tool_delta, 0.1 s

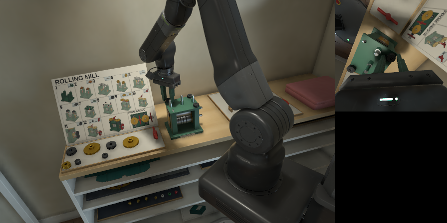R -39 479 821, 0 100 0, -80 0 60, 31. Camera 629, -5 55 83, 100 9 0

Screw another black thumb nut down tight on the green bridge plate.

R501500500500499456469
